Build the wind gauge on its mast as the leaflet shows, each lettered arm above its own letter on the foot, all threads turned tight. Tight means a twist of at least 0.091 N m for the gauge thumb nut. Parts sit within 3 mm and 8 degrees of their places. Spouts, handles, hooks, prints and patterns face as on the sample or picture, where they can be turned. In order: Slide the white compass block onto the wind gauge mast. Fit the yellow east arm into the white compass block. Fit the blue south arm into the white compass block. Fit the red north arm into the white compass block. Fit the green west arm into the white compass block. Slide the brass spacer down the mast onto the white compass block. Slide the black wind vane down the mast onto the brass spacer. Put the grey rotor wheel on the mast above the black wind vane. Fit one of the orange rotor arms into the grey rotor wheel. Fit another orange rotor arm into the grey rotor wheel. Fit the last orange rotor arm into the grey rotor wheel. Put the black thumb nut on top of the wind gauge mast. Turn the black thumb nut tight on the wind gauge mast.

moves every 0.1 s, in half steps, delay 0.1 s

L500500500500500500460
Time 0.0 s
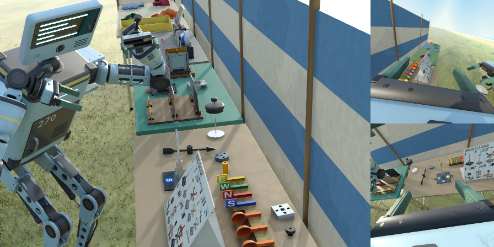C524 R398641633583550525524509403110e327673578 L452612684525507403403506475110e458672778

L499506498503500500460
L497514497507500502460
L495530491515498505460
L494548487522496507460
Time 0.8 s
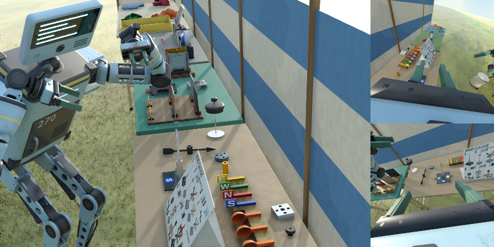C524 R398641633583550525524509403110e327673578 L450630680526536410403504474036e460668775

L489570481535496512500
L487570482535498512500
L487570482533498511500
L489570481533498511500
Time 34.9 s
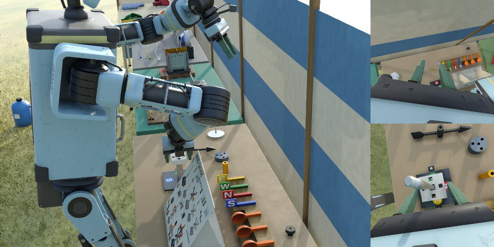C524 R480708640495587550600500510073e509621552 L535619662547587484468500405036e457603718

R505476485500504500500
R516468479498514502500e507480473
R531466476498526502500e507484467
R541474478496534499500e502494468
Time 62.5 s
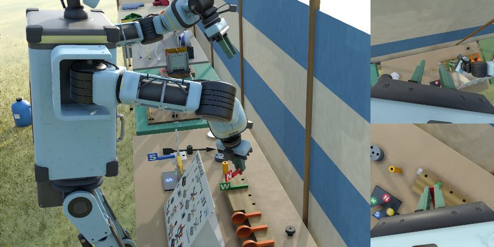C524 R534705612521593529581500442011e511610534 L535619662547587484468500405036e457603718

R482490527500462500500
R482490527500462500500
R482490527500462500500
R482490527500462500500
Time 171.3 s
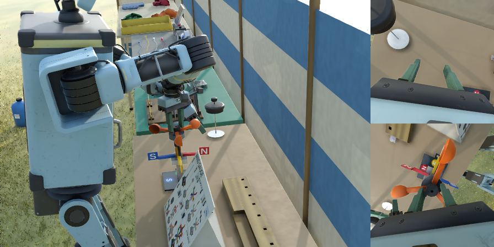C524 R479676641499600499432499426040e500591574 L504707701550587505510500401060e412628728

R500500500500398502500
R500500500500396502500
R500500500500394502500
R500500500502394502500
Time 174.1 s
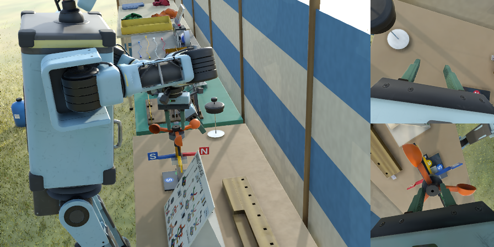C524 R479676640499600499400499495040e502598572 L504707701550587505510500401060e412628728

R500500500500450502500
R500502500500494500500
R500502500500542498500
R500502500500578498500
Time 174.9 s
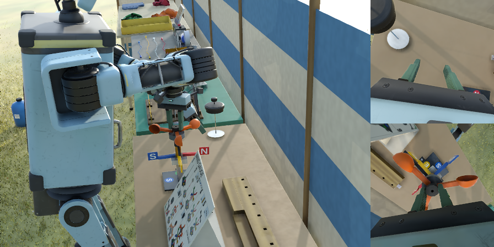C524 R479676641498600499418499558030e502598572 L504707701550587505510500401060e413628728

R502502498498606498500
R502502498498598498500
R502502498496572497500
R502502498496548497500
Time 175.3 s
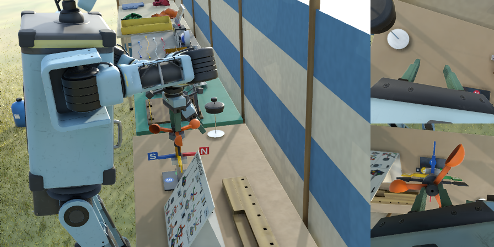C524 R479676641498600500473500596030e502598571 L504707701550587505510500401060e412628728

R502502498496538497500
R502502498496536497500e497492506
R502502498498534500500
R502502498498540500500
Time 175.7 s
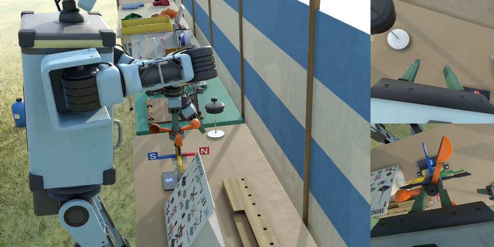C524 R479676641499600500500500600030e502597572 L504707701550587505510500401060e412628728

R502502498496566497500
R502502498496592497500
R503502496498604500500
R501502496498606500500e498494502
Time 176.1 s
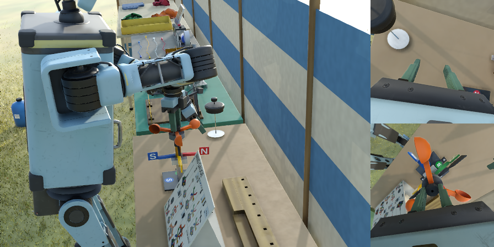C524 R479676641499600499558501582030e502597572 L504707701550587505510500401060e412628728

R501502496496606499500
R501502496496604499500
R501502496498606498500
R501502496498606498500
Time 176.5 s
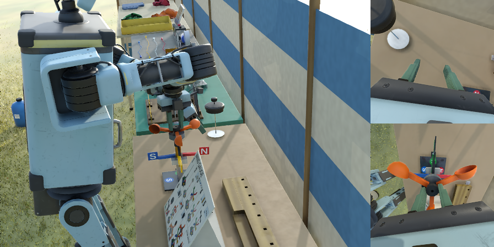C524 R479676641499600499599501517030e501596572 L504707701550587505510500401060e412628728

R501502496498606500500
R501502496496604497500e497490506
R499502496496604497500
R499502496496606497500
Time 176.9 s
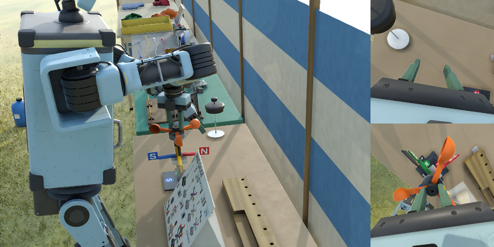C524 R479676641499600499582501442030e501595573 L504707701550587505510500401060e412628728

R499502496496606497500
R499502496496604497500
R499502496496606497500
R499502496496606499500e497490508
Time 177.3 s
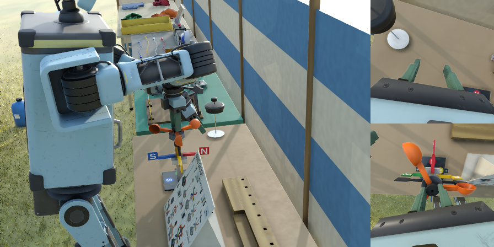C524 R479677641499600500516500401030e501594573 L504707701550587505510500401060e412628728

R498502498496604499500
R498502498496606499500
R498502498496606499500
R498502498496596499500
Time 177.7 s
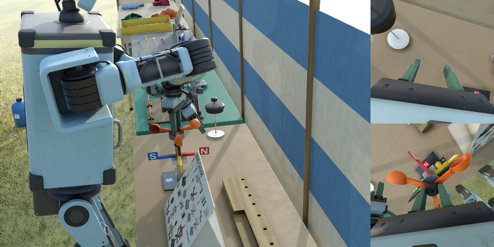C524 R479677641499600499442499419030e501592573 L504707701550587505510500401060e412628728

R498502498498558500500
hold
hold
R498502498498500502510
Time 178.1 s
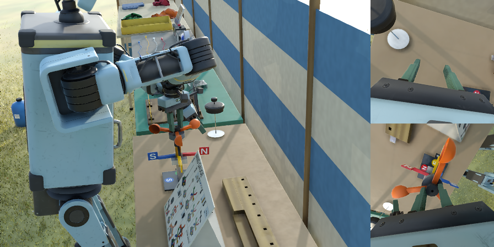C524 R479677641499600499423499436030e501592574 L504707701550587505510500401060e412628728

hold
R500500500
R500498502
R500498502500498500500
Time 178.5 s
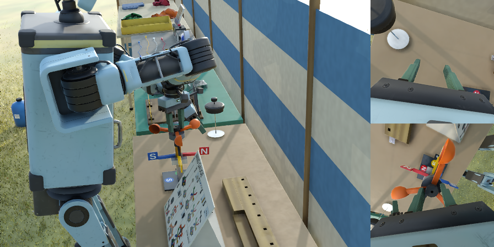C524 R479677640499600498423498437040e500592574 L504707701550587505510500401060e412628728

R500500502500472500500
R500500502502430500500
R498500500502404502500
R500500498500396502500
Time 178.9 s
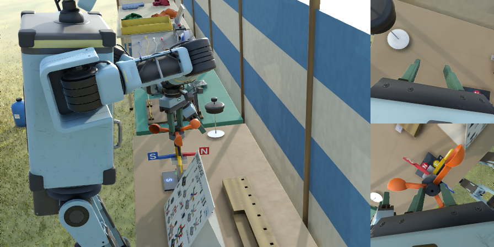C524 R479677641499600499457498410040e501593574 L504707701550587505510500401060e412628728

R500500500500394502500
R500500500502394502500
R500500500502394502500
R500500498502394502500
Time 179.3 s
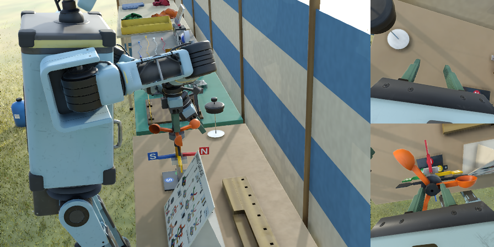C524 R479677641499600498534499406040e501595573 L504707701550587505510500401060e412628728

R500500500502396500500
R500500500500396500500
R500500500500394502500
R500502500500394502500
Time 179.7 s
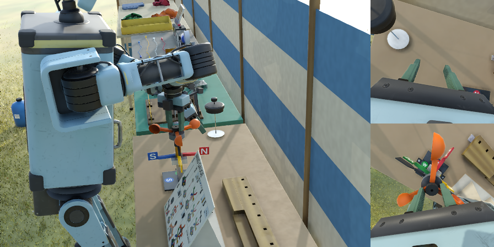C524 R479676640499600498591500458040e501596573 L504707701550587505510500401060e412628728

R502502500502396502500
R500500500502396502500
R500500500500396502500
R500500500500394502500
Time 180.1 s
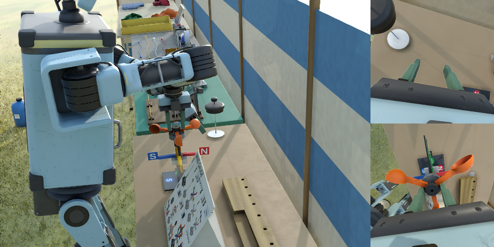C524 R479677640499600498594501534040e501597572 L504707701550587505510500401060e412628728

R500500500502394502500
R500500500502394502500
R500500500500394502500e498496502
R500500500500394500500
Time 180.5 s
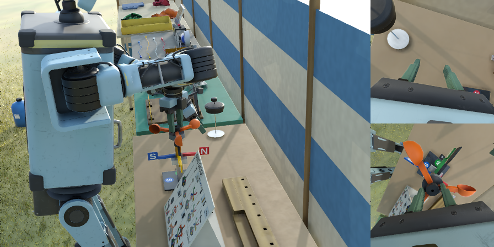C524 R479677640499600498542502591040e501597572 L504707701550587505510500401060e412628728

R500500500502396500500
R500500500502396502500
R502500500500394502500
R500500500500394502500
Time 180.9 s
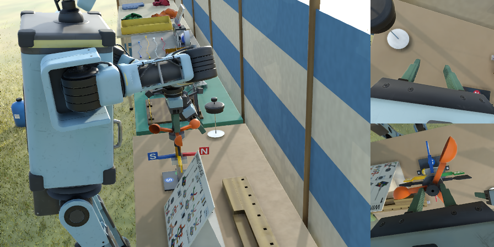C524 R480677640499600499465501594040e502597572 L504707701550587505510500401060e412628728

R498500502500396502500
R500500500500396502500
R500500500500394502500
R500500500502394502500
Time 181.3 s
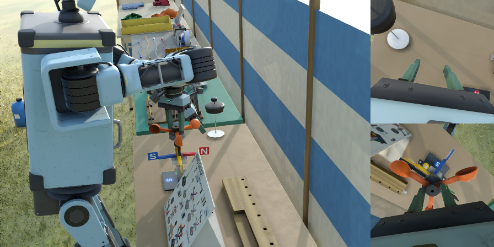C524 R479677640499600498409500542040e501598572 L504707701550587505510500401060e412628728

R500500500502396502500
R500500500500398500485
R500500500500430500500e500514498
hold
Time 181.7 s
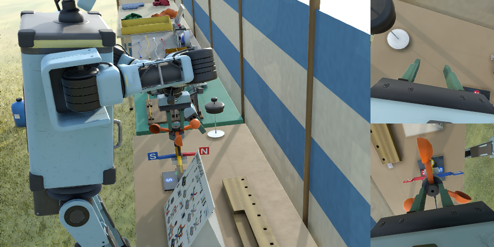C524 R479677641499600498403499475030e502599571 L504707701550587505510500401060e412628728

R500500500500520500500
R500500500500562500500
R500500500500590500494
R500500500500602498500
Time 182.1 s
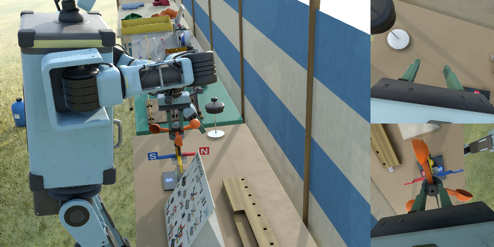C524 R479677640499600498401499512030e502601571 L504707701550587505510500401060e412628728

R500500500500604498500
R500500500498604498500
R502500500498588498500
R500500500502476500500
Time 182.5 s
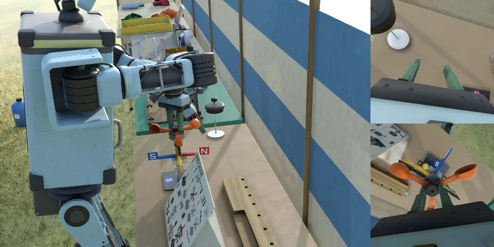C524 R479677641499600498433501574030e502601571 L504707701550587505510500401060e412628728

hold
hold
hold
hold
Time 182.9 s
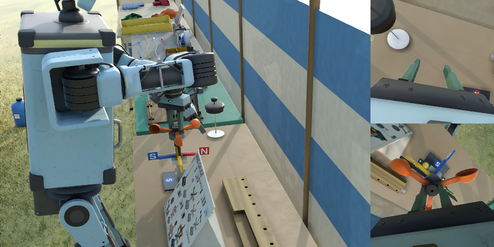C524 R479677641499600499417500555029e502601571 L504707701550587505510500401060e412628728

R500500498500506502500
R500502498500514502500
R500502498500520500500
R500502498500520500500
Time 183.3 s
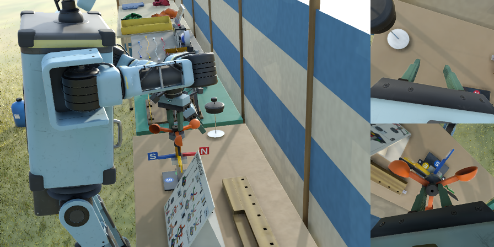C524 R479677641499600499422500562029e502601571 L504707701550587505510500401060e412628728

R500502498500520500500
R500502498500520500500
R500502498500520502500
R500502498500520502500
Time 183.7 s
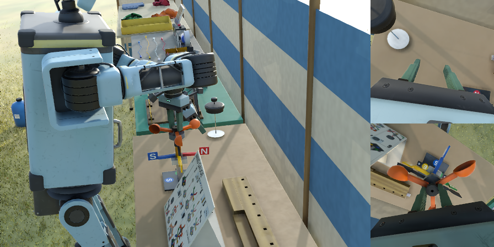C524 R479677641499600499431500572029e502601571 L504707701550587505510500401060e412628728

R500502498500518500500
R500502498500518500500
R500502498500520500500
R500500500500498500500
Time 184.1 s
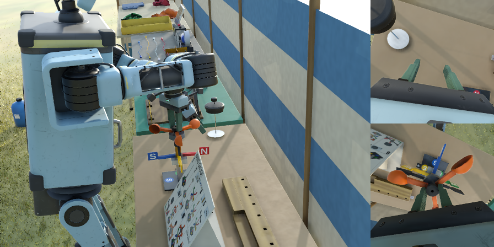C524 R479677640499600499440500580030e502602570 L504707701550587505510500401060e412628728

R502500500500490500500
hold
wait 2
R502500500500504500500
R504502501500508500500
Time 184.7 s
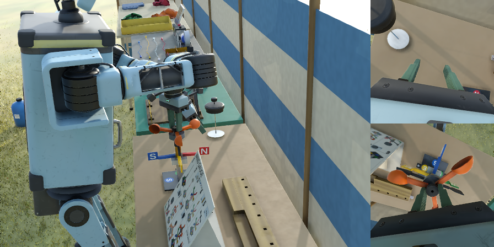C524 R479677640499600499437500578029e502602570 L504707701550587505510500401060e412628728

R504502501500508500500
hold
hold
hold
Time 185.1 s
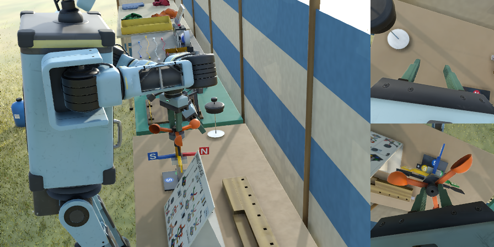C524 R479677640499600499440500580029e502602570 L504707701550587505510500401060e412628728

R504502501500502500500
hold
hold
R500500500500500500500
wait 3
R502500500500500500517
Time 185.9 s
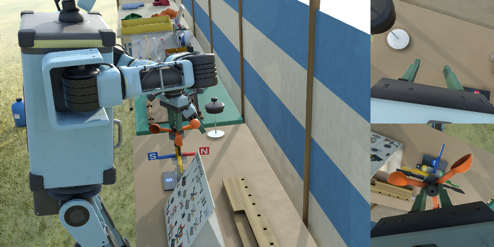C524 R479677640499600499440500580029e502602570 L504707701550587505510500401060e412628728

hold
R500500500
hold
R500496500
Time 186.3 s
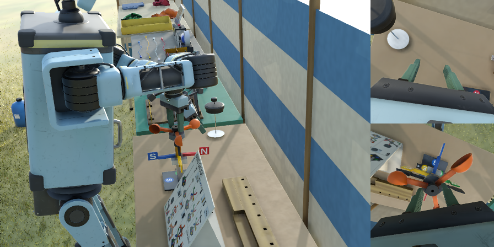C524 R479677640499600499440500580046e502602570 L504707701550587505510500401060e412628728

R502482500500502500500
R504468501500506500500
R504454499498514502500
R503454496495522505500
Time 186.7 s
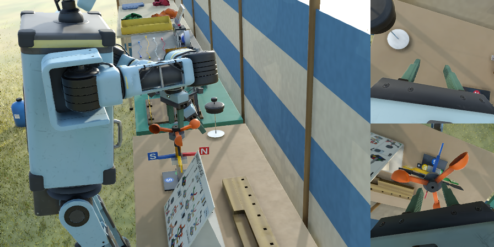C524 R480670640498600499445500583046e503598570 L504707701550587505510500401060e412628728

R505466495495528507500
R507482493496534509500
R510486492496536509500
R508488489496536509500
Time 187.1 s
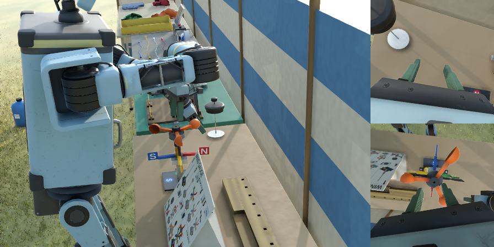C524 R481665639491600497466500594046e504597567 L504707701550587505510500401060e412628728

R508488491498536510500
R508488491498536510500
R510488492498534510500
R510488490500534510500
